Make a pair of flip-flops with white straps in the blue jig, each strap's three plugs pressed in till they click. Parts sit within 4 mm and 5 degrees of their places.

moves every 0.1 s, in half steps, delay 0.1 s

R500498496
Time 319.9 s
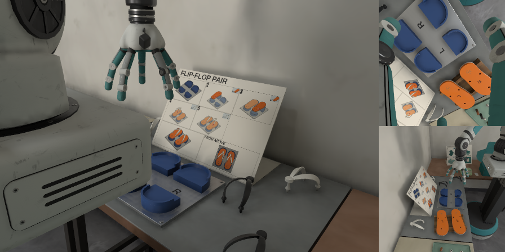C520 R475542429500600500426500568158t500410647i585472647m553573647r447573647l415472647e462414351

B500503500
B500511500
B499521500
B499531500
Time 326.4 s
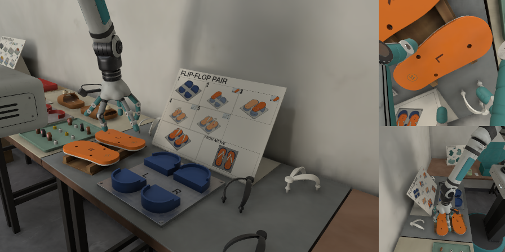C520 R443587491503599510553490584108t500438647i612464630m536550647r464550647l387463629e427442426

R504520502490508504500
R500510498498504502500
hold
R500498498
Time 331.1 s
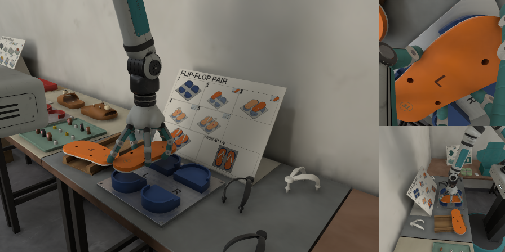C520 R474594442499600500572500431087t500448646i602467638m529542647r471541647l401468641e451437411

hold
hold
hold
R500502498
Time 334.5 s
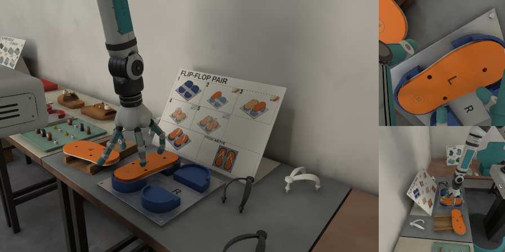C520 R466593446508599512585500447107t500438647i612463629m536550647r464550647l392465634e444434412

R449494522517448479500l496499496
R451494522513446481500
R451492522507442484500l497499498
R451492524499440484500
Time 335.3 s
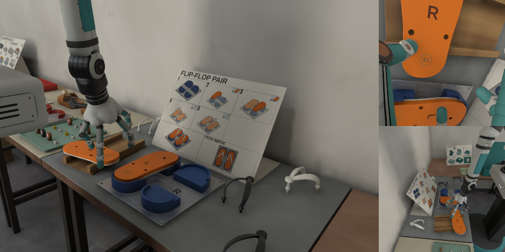C520 R444590457510595531594481528107t500438647i612463629m536550647r464550647l389464630e430431416

R472494513484468499500
R478496511488476498500
R488496506492486500500
R490498502494490500500
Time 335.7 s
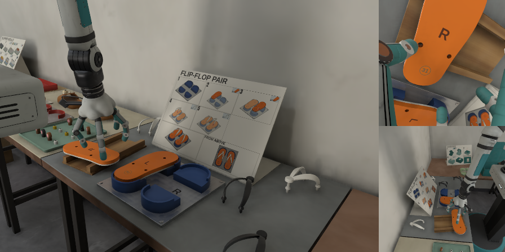C520 R439589460506597523585483550107t500438647i612463629m536550647r464550647l388464629e427431416

R488498502494490502500
R488498502494492502500
R490498502496492502500
R492498502496492502500
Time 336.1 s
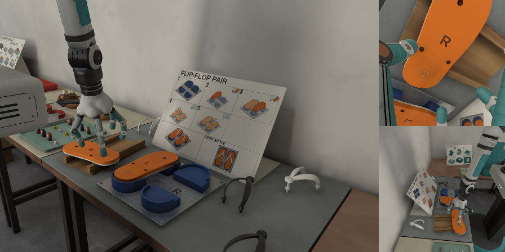C520 R436589461505598518581486557107t500438647i612463629m536550647r464550647l388464629e425431417

R492498504494492502500
R492498504494492500500
R492498502494490500500
R492498502496490500500
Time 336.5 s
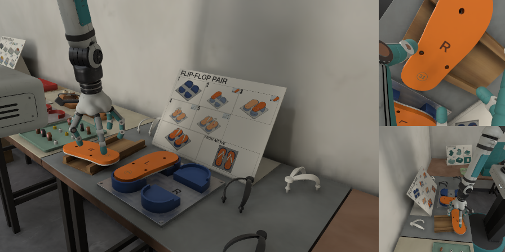C520 R434589463503599514576489563107t500438647i612463629m536550647r464550647l388464629e424432418

R488500504492488500500
R476508511486478501500
R471514515482472503500
R478516511486480503500
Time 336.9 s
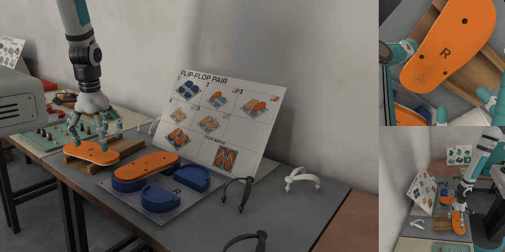C520 R431590464501600507569494573107t500438647i612463629m536550647r464550647l388464629e423434420

R490512504492488502500
hold
R500500498
hold
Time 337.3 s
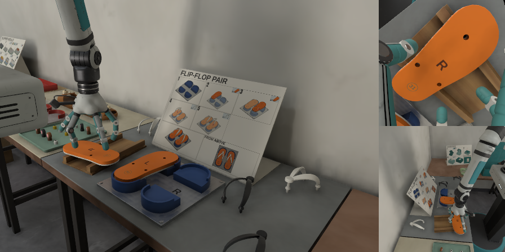C520 R428593466499600500560501580107t500438647i612463629m536550647r464550647l388464629e421437424

hold
R498506496
R498514496500500498500
R500524498
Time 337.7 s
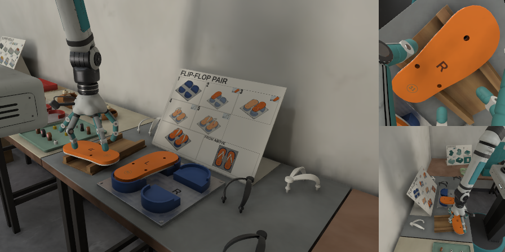C520 R427594466499600500560501580107t500438647i612463629m536550647r464550647l388464629e421438424

R500532500
R498534498
R498528496t500502500m499499500r501499500
R500518496t500505500m497496500r503496500
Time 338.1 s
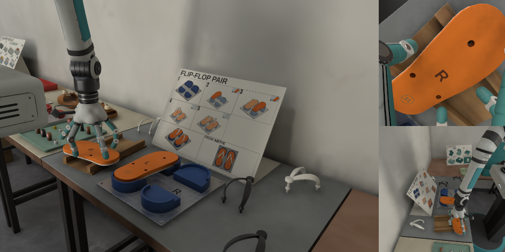C520 R427600466500600499560500580107t500438647i612463629m536550647r464550647l388464629e421443428

R500508498t500508500m495493500r505493500
R500502498t500510500m494491500r506492500
Rt500511500m493491500r507491500
Rt500503500m496494500r507491500
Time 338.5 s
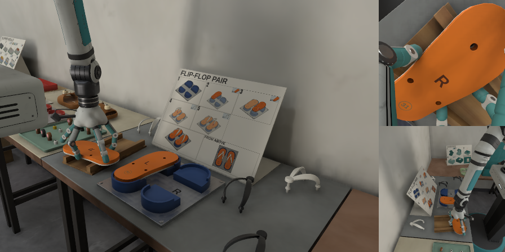C520 R427603466500600500560500580092t500446647i612463629m532544647r468544647l388464629e422445430

Rt500506499i499500501m497495499r502496499l501500501
Rt500513497i495502505m494491498r504493498l505501504
Rt500520495i494502505m492488497r506490497l506502505
R502496498i494502505m493487497l506502505
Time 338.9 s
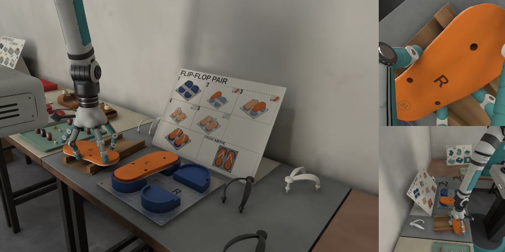C520 R427603466500600500560500580087t500448647i610464632m530543647r471541647l390464632e422445430

R504486496t500520496i494502505m492484497r508487497l506502505
R510474492502504500500t500519496i494502505r507487497l506502505
R525462481502512500500i494502505l506502504
R543458468500520500500i494502505m493484496l506502504
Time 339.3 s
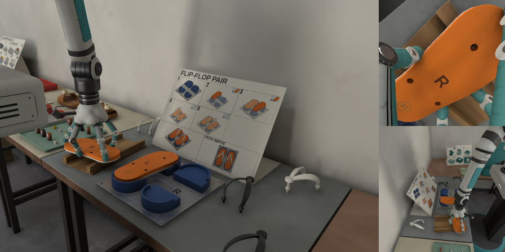C520 R429600465500600500562500578086t500449647i605466636m529543647r471541646l397467638e422443428

R564466456500534500500i495502504l506502504
R580478445500548500500
R588486441498556500500m494483496l507502504
R590490441498562500500
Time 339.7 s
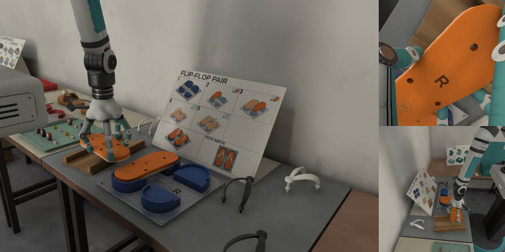C520 R444593455500600501582500557086t500449647i604466637m530543647r471541646l399467639e430436421

R586494443500566500500
R582494443500568500500r505486497
R582494445500568498500
R584494445500568498500
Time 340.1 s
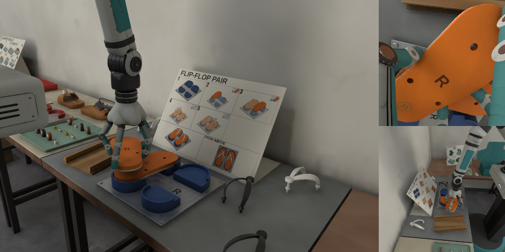C520 R462592443499600500599501510086t500449647i604466637m530542647r472541646l400467639e443434413

R584494443500568500500
R586492443500568500500
R588494441498564500500
R586498441498558500500m495482496
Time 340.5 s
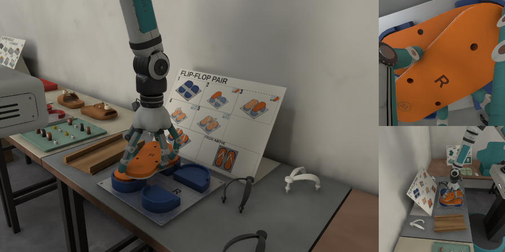C520 R481591432499600501591501460086t500449647i604466637m530542647r471541646l400467639e454434405

R576508447500548498500
R562516458500538498500
R541520472500526498500
R521518483498514500500r504486497
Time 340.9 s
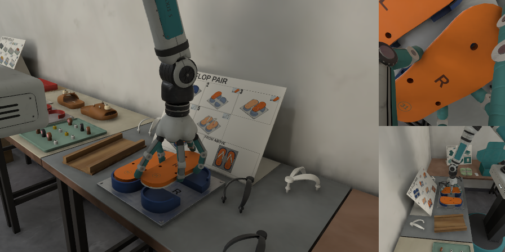C520 R496593422499600501574501433086t500448647i604466637m531542647r472541646l400467639e464437397

hold
R500502498500500498500
hold
hold
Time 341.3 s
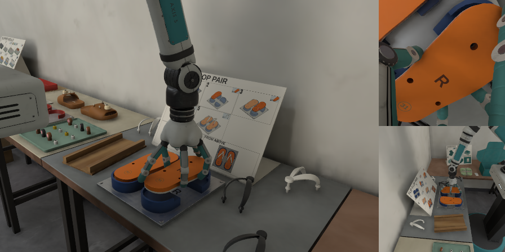C520 R499596420500600500570501428086t500448647i604466637m531542647r472541646l400467639e466439397

Rm495482496r503486497
hold
R500500498
R500504496
R498508496502500498500
R498514498
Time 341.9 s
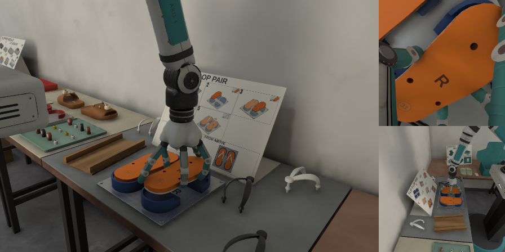C520 R499596420500600500570500429086t500448647i604466637m531542647r472541646l400467639e467440397

R498518498502500500500m496482496r502486498
R500518498
R500516498
R500510498
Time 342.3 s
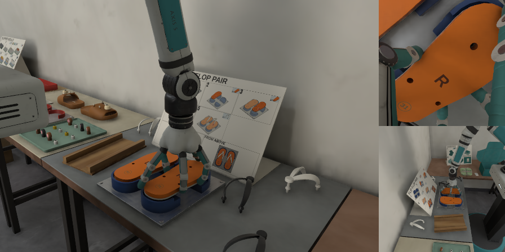C520 R498600420500600502570501429086t500448647i604466637m531542647r471541646l400467639e469442398

R500504498t500510498i498501501m497491498r501493499l503501502
Rt500499500i501500500m500500501r500499500l500500501
Rm501500500r500501500l501500500
Rm501500500r499501500l500500499
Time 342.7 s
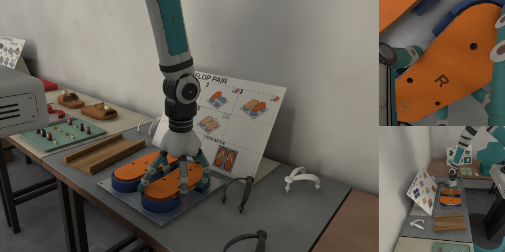C520 R498602420500600502570501429088t500447647i604466637m531543647r471541646l398466638e469443399

Rt500500499i499501501m501500500l499500499
Rt500499500i497501502m501501500r499501500l501501501
Rt500496500i498501502m504504500r496504500l501500501
Rt500493500i503499498m505505499r495506500l495499497
Rt500496500i505499496m503504499
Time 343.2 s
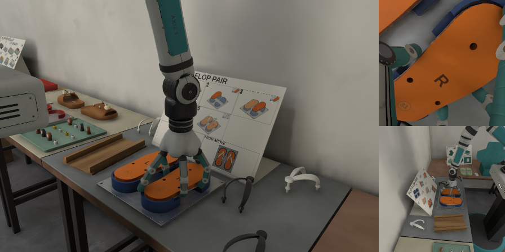C520 R498602420500600502570501429092t500445647i604466636m532544647r470543646l398467638e469443399

Ri506498494r497502500l492498493
Ri504499496l494498495
Rl495498495
Ri507498494
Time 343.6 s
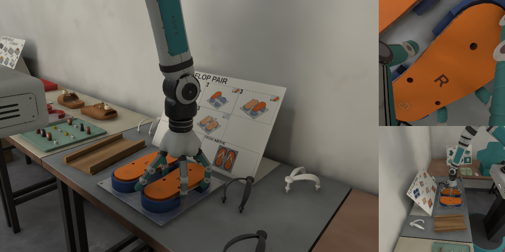C520 R498602420500600502570501429103t500440647i607465634m535549646r465548646l391464632e469444399

Rm500499500
Rl499500499
R498494498i503499497
R498484498
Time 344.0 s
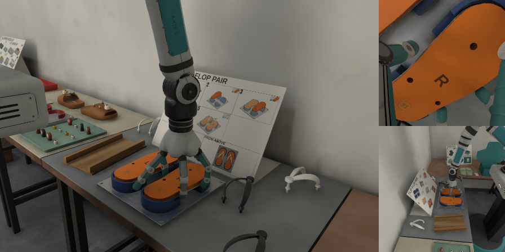C520 R498602420500600502570501429103t500440647i612464630m536548646r465548646l388463629e469444399

R500468498
R500454498
R498454498
R498464498
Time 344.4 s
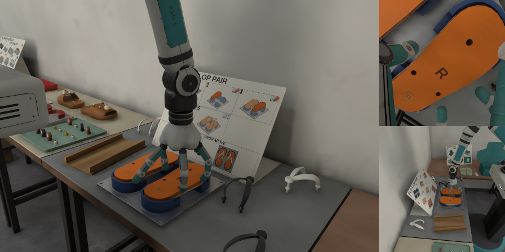C520 R498596420501600502570501429103t500440647i612464630m536548646r465548646l388463629e466439397

R500478498
hold
R500496498
hold
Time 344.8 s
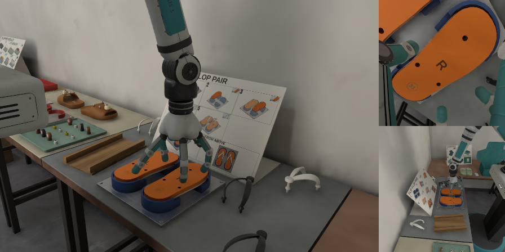C520 R498591420501600502570501429103t500440647i612464630m536548646r465548646l388463629e464435395

hold
R498500498t500499500i500500499m500501500r499502500l501500501
Rt500491502i494502505m505507502r495508502l507502506
Rt500482502i485505510m511516502r488516502l517505512
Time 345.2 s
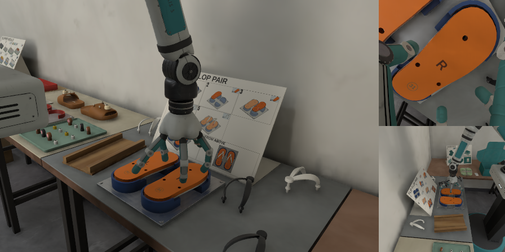C520 R498591420500600502570501429105t500439647i610464632m536549646r464549647l388464630e464435395

Rt500477501i480506512m515521500r485521500l523508515
Rt500481498i483505508m512517498r488517498l520507511
Rt500487498i491503503l512504506
hold
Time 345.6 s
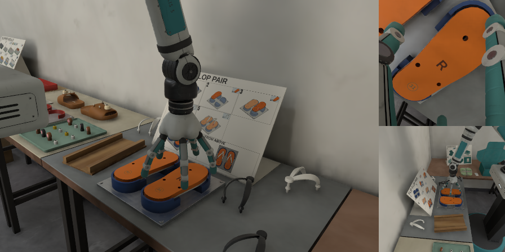C520 R498591420500600502570501429158t500414648i586472648m551570647r449571647l411471645e464435395

Rt500498499
Rl501500501
R500494498
R500486500
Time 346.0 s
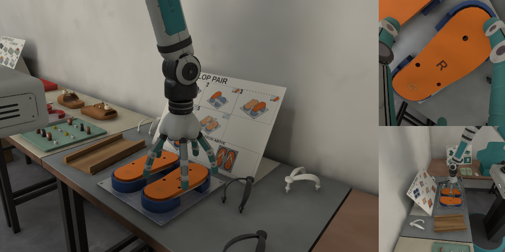C520 R498591420500600502570501429158t500410646i585472647m553572646r448573647l414472646e464435395

R496476508502500498500t500504500i497501500m498497500r502497500l504501500
R491468520504500496500t500508500i493502500m495494500r504494500l507503500
R485468535506498494500t500510500i491503500m494492500r506492500l509503500
R482476549508498490500t500510500i490503500m494492500r506492500l510503500
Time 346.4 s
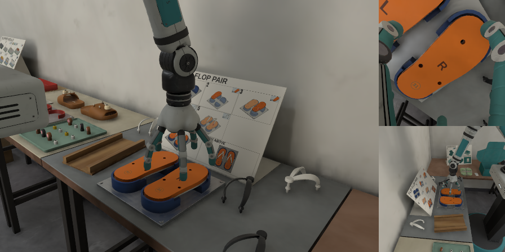C520 R497586422502600503570501429155t500414646i581474647m550569647r450569647l419473647e460432394

R476486559512496488500t500508500i490503500m494492500r506492500l510503500
R474494565515494485500t500507500i490503500m494492500r506492500l510503500
R472498567517494483500t500506500i490503500m494491500r506491500l510503500
R470500567519494483500t500506500i490503500m493491500r506491500l510503500
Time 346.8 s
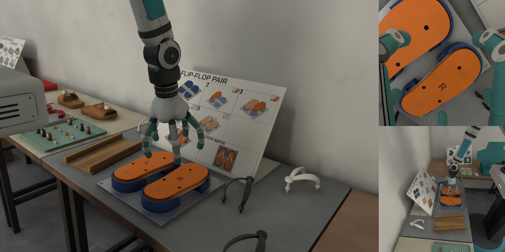C520 R493583435511599511572500431130t500426647i569478647m542558647r458559647l431478647e454429398

R472500563519492483500t500506500i490504500m493491500r507491500l510504500
R474498555519492485500t500507500i489504500m493491500r507491500l510504500
R476496553520494487500t500508500i489504500m493491500r507491500l511504500
R472494559522492487500t500509500i489503500m493490500r507490500l511503500
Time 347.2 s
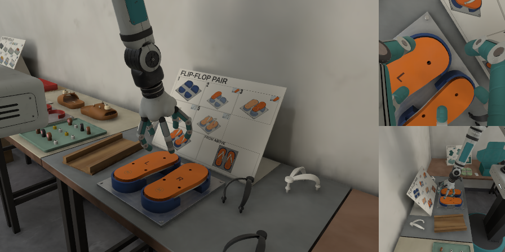C520 R487583451523594527576500435103t500436647i555482647m533546647r467547647l445482647e449430403

R468494563524490487500t500509500i489503500m493490500r507490500l511503500
R468494565522490489500t500509500i489503500m493490500r507490500l511503500
R470494567518490491500t500509500i489504500m494491500r506491500l511504500
R472494567516490493500t500510500i495502500m497496500r503495500l506502500
